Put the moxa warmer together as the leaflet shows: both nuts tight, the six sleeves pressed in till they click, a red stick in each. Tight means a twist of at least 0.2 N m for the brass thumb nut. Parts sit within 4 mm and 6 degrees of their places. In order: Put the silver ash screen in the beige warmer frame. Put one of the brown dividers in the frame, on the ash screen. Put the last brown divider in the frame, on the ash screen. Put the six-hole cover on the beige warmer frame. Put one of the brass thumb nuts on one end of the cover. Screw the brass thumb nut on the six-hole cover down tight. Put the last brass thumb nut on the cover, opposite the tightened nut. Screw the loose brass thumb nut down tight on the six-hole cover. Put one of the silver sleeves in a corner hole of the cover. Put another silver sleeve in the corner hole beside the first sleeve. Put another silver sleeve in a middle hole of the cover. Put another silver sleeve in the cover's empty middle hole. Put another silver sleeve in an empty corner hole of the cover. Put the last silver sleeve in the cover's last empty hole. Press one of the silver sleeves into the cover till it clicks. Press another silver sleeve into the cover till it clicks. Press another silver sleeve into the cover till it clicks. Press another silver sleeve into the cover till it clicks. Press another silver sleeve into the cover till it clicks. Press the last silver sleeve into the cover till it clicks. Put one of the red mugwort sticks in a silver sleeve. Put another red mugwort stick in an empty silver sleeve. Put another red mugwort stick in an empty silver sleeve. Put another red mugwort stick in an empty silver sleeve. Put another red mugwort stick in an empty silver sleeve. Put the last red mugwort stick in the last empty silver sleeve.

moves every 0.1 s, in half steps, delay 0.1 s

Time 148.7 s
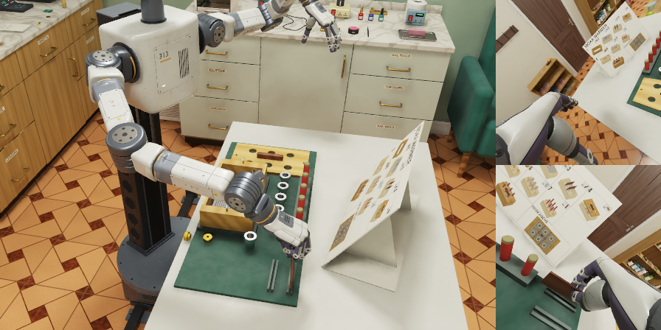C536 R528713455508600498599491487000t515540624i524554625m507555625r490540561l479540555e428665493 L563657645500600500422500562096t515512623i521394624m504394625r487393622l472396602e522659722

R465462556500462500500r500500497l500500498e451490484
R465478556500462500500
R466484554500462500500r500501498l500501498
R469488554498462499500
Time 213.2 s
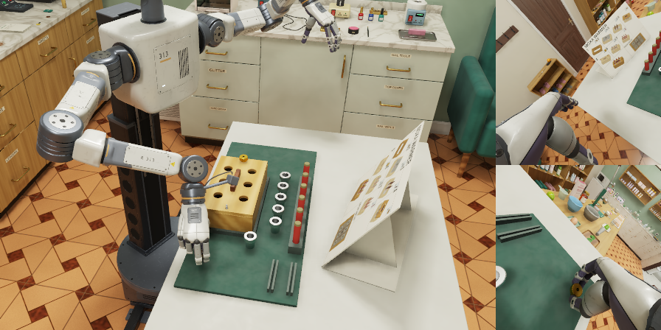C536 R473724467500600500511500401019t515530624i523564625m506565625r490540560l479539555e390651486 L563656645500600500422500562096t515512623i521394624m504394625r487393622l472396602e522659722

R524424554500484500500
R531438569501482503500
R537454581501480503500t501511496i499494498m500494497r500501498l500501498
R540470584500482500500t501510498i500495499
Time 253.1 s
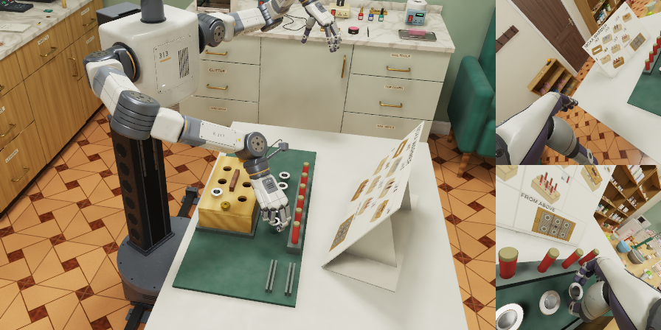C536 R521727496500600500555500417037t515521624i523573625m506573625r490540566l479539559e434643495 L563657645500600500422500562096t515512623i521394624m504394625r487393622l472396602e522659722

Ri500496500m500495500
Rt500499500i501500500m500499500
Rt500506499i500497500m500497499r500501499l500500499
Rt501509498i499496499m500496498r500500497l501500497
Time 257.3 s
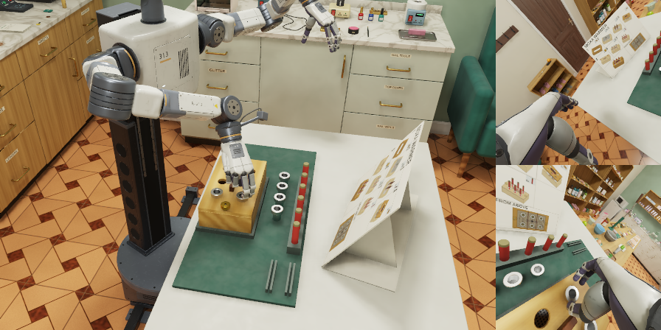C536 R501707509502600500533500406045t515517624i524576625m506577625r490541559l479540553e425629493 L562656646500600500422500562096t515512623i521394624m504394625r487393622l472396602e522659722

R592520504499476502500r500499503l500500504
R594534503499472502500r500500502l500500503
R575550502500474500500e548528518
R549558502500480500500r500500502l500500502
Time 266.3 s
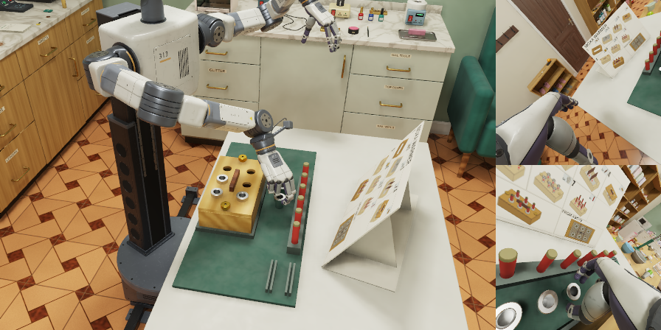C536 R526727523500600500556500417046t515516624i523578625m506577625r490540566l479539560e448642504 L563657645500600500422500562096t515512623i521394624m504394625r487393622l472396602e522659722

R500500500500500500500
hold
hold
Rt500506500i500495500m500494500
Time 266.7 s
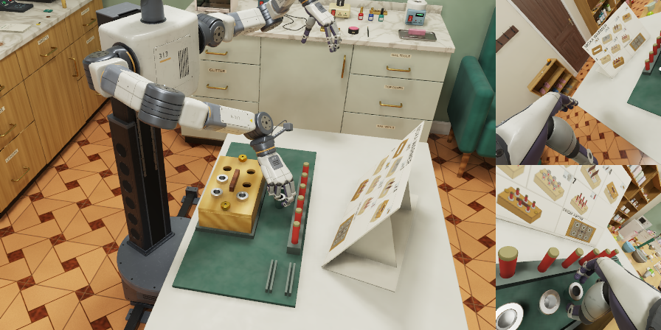C536 R526727523500600500556500417046t515516624i523578625m506577625r490540566l479539560e448642504 L563657645500600500422500562096t515512623i521394624m504394625r487393622l472396602e522659722

Rt500502500i501500500m500499500
Rt500507499i500497500m500497499r500500499l500500499
Rt500504500i500496500m500495500r499500500l500501500
Rm500496500r499500500l500501500
Rt500502501i500496501m500496501l500500501
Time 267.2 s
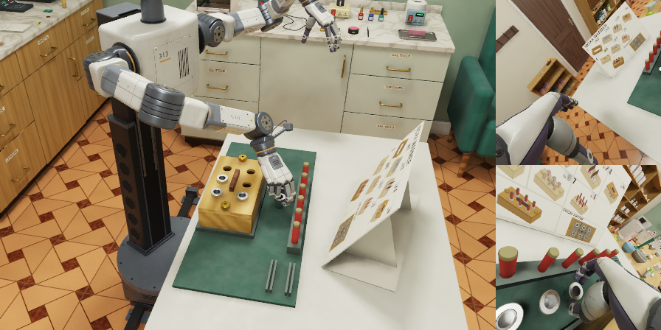C536 R526727523500600500556500417035t515522624i523573625m506572625r490540566l479539559e448642504 L563657645500600500422500562096t515512623i521394624m504394625r487393622l472396602e522659722

Rt500503500i500496500m500496500
Rt500504500i500495500r501500500
Rt500505499i500497499m500498499l500500499
Rt501510498i500496499m500496499r500500497l501500497
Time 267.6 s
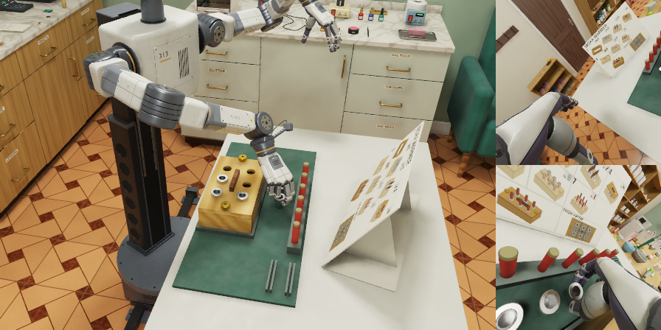C536 R526727523500600500556500417030t515524624i524569625m506569625r490540566l478539560e448642504 L563657645500600500422500562096t515512623i521394624m504394625r487393622l472396602e522659722

R500494500t501515496i499494498m500494497r500500497
R500470500r500500497
R497440501t501514497i499493499m500492498r500500497l501500497
R487414501500508500500e482444498
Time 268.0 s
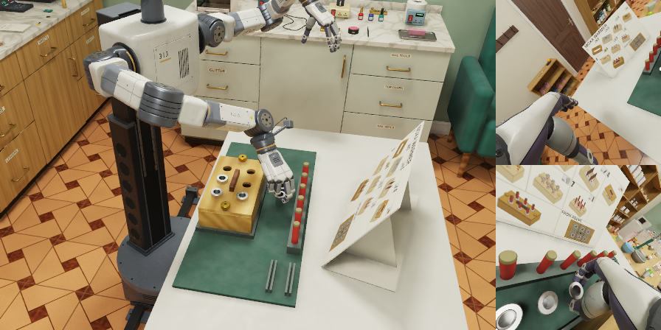C536 R526721523500600500556500417028t515526624i524569625m506568625r490540563l479539557e447639503 L563657645500600500422500562096t515512623i521394624m504394625r487393622l472396602e522659722

R470406502500516500500r500500497
R445418504500522500500t501515496i499492498r500500497l500500498
R420442504500526500500
R411468503499524502500t501514496i499493498r500501497l500500498e456470483
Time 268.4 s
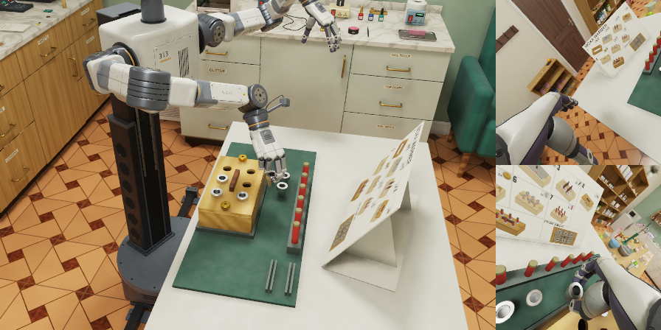C536 R515704524501600500542500409027t515526624i524568625m506568625r490540559l479539554e440628501 L563657646500600500422500562096t515512623i521394624m504394625r487393622l472396602e522659722

R416486504499520502500t501513497l500501498e461480483
R443504503499512502500t501512497i499494498m500493497e476494489
R470516502502506501500r499501499e492504494
R487518501l500501499
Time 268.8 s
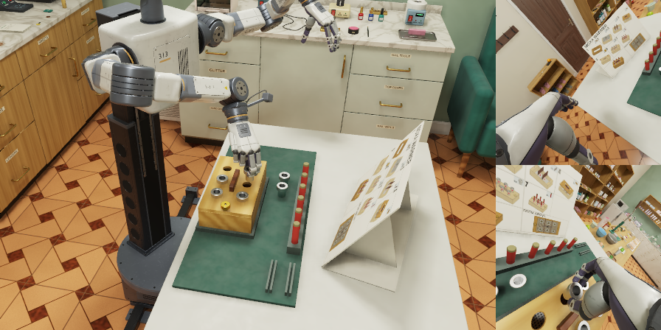C536 R502704525501600500533499406027t515525624i524568625m507568625r490541557l479540552e434626498 L562656645500600500422500562096t515512623i521394624m504394625r487393622l472396602e522659722

R493512500t501515497i499493499r500501499
R497506501499502502500t501517496m499493498r500501499l500501499
Rr500502499
R500498500500500500500t501516496
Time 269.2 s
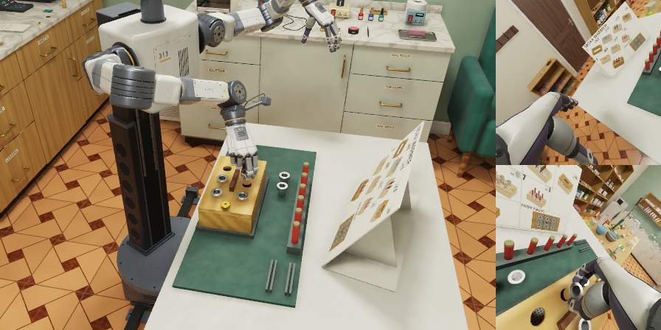C536 R501705525500600500532499405027t515526624i524568626m506568625r490542556l478541551e434626498 L563657645500600500422500563096t515512623i521394624m504394625r487393622l472396602e522659722

Rt501513497i499493498
R500500500t501512497m500493498
Rt501511497i499494498m500494498
Rt500506499i499497499m501496499
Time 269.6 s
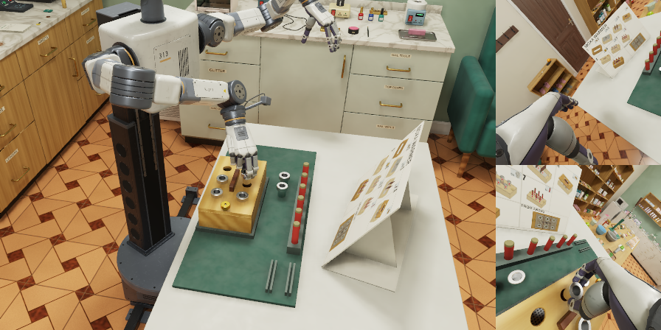C536 R501705525500600500533500405027t515525624i524568625m506568625r490543556l478542551e434626498 L563657645500600500422500562096t515512623i521394624m504394625r487393622l472396602e522659722

R502502501t500507498
R502508501t500509498i499496499
R502524501499500497500t501510497m500495498
R500536500t501511498i500495499
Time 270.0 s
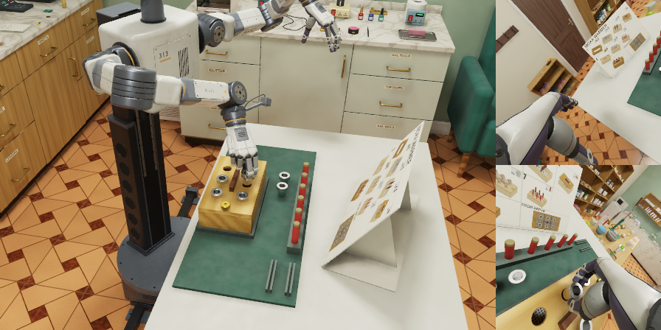C536 R501707525501600499533499405028t515525624i523568625m507568625r490543556l478542551e435628498 L563657645500600500422500562096t515512623i521394624m504394625r487393622l472396602e522659722

R499538502500500500500m499494498
R500530500t501511498
R500518500
hold
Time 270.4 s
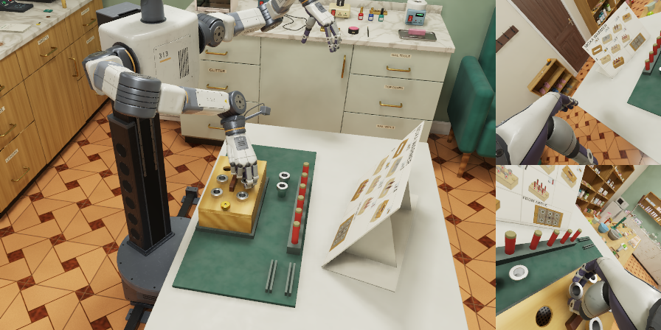C536 R501714525501600500533499405028t515525624i524568625m506568625r490543556l478542551e436632498 L563657645500600500422500562096t515512623i521394624m504394625r487393622l472396602e522659722

hold
Rt500508498i499496499m500496499
R500498500t500503500i500499500m500499500
Rt500499500i500501500m500501500
R500494500t500497500i500503500m500503500
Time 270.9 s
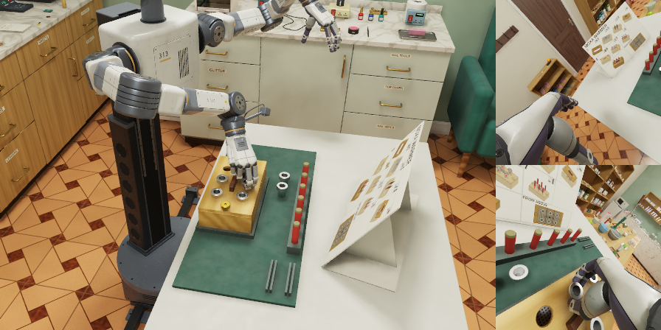C536 R501714525501600500533499405028t515525624i524568625m506568625r490543556l478542551e436632498 L563657645500600500422500562096t515512623i521394624m504394625r487393622l472396602e522659722

R500476500t500495500i500505500m500505500
R503460502t500491500i500508500m500509500r500498504l500499504e494472506
R524468511500496500500t500494500i500506500m500506500r500499504l500499503
R546488521500492500500r500498507l501498506
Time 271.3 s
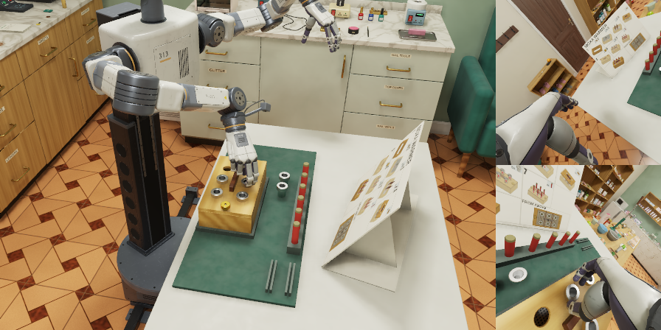C536 R501709525501600499532499405039t515520625i524574625m506574626r490543557l478541551e435629498 L563657645500600500422500563096t515512623i521394624m504394625r487393622l472396602e522659722

R569504530502486501500r500500504l500500503
R581514533501480503500r500500504l500500503
R583526534500478500500r500500502l500500502e558518536
R576536534500478500500r500500502
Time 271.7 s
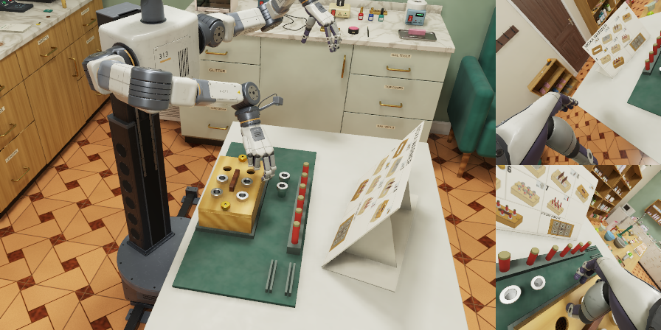C536 R517710532500600500544500410046t515516624i524577625m506577625r490541563l478540557e448631506 L563657645500600500422500562096t515512623i521394624m504394625r487393622l472396602e522659722

R555546525500480500500
R538552516500484500500r500499501l501500501
R517544507r500499501
R506530502499496497500
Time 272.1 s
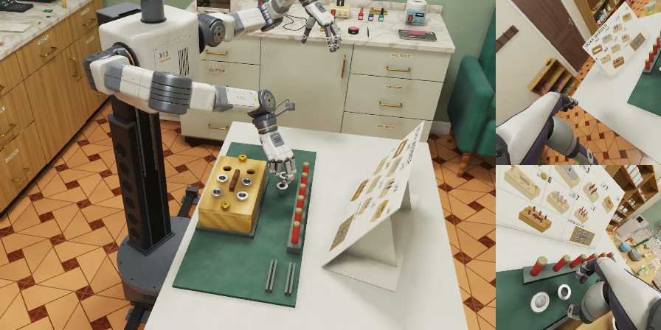C536 R528719537499600500555501416046t515516624i524577625m506577625r490541565l479540558e455638510 L563657645500600500422500562096t515512623i521394624m504394625r487393622l472396602e522659722

R502518501r500500501l500499501
R500512500
hold
hold
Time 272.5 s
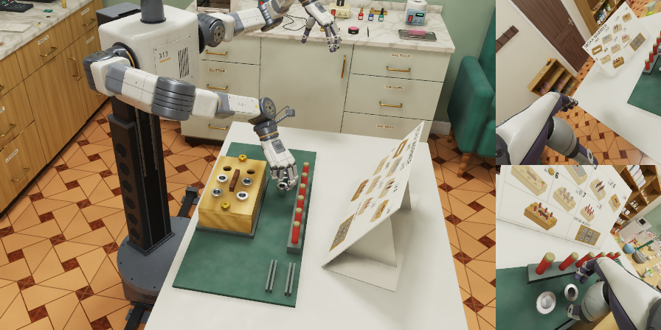C536 R528723537500600500556500417046t515516624i524577625m506577625r490540566l479539560e455640510 L563657645500600500422500562096t515512623i521394624m504394625r487393622l472396602e522659722

hold
hold
R500514500
R502528501502500501500
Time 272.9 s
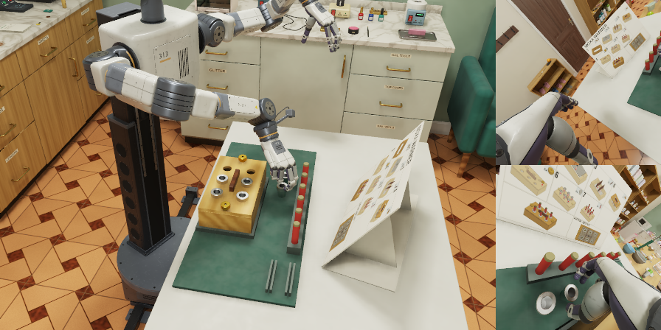C536 R528724537500600500556500417046t515516624i524577625m506577625r490540566l479539560e455641510 L563657645500600500422500562096t515512623i521394624m504394625r487393622l472396602e522659722

R502524501
hold
hold
hold
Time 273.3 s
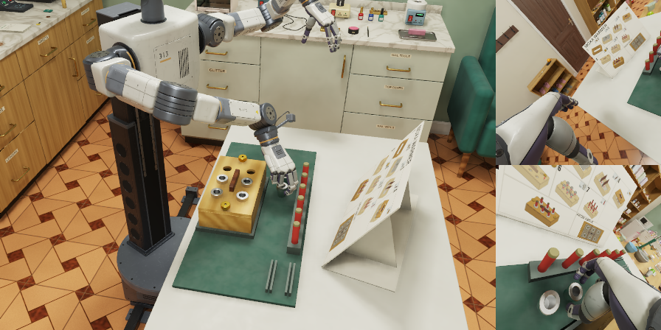C536 R529727537500600501556501417046t515516624i524577625m506577625r490540566l479539560e456643510 L563657645500600500422500562096t515512623i521394624m504394625r487393622l472396602e522659722

Rt500511500i500490500m501495500
hold
Rt500505500i500495500m500495500
Rt500503500i500497500m500495500
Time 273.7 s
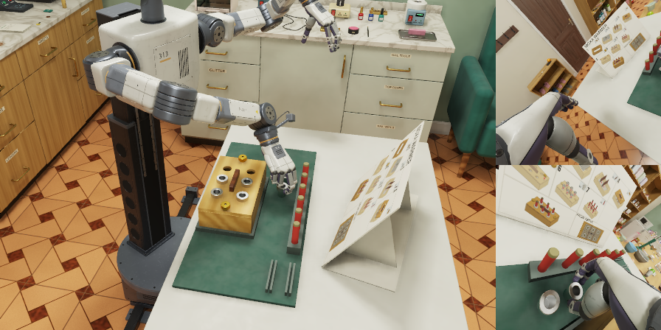C536 R529727537500600501556501417031t515524625i524569626m507572625r490540566l479539560e456643510 L563657645500600500422500562096t515512623i521394624m504394625r487393622l472396602e522659722

Rt500499500i499500500m500495500
Rt501506499i499496499m500498499r500500499
Rt501511497i499495498m500497498r500500497l501500497
Rt501514497i499494499
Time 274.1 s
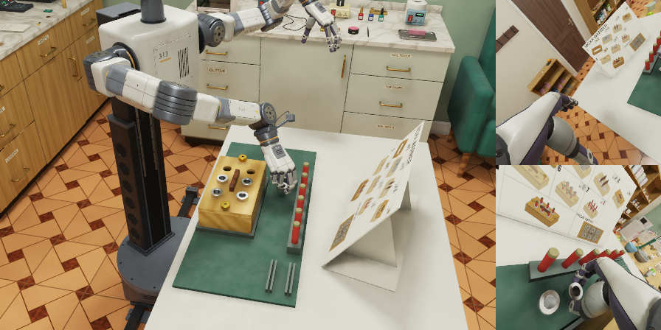C536 R529727537500600500556501417029t515525624i524568625m506569625r490540565l479539559e456643510 L563657645500600500422500562096t515512623i521394624m504394625r487393622l472396602e522659722

R497484501500502500500i499493499m500496499r500500497
R497458501500506500500t501511498r500500497l501501497
R489430502500512500500m500495499
R474412507500518500500r500500497
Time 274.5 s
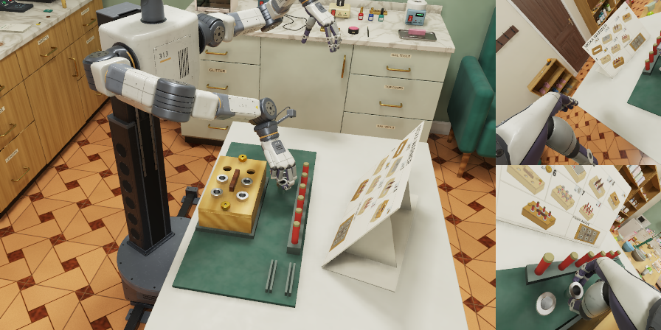C536 R527719537500600501552501415028t515526624i524569626m506570625r490540561l479539555e454639509 L563657645500600500422500562096t515512623i521394624m504394625r487393622l472396602e522659722

R456410509498524499500t501511497r500500497l500500498
R439422512500526500500t501513497i499492498m500495498l500500498e477448494
R422438515500528500500r500501497l500500498
R410454516499530502500t501514496m500494498l500501498
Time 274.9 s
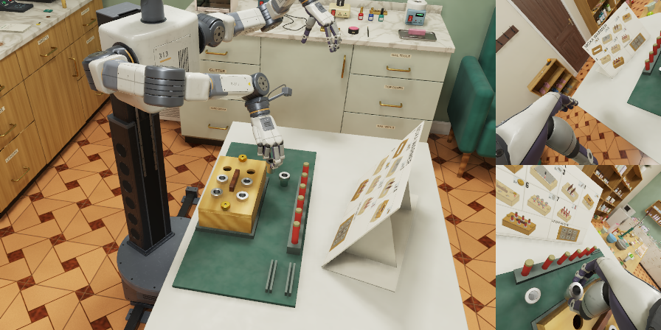C536 R515702539501600500535500406028t515526624i524568625m506569625r490540558l479540553e449628508 L563657645500600500422500562096t515512623i521394624m504394625r487393622l472396602e522659722

R401472518499530502500
R398484519499530502500r499501499e478480490
R404500517499526502500l500501499e485464504
R418518515501520503500t501515496i499491498r499501499e491472506
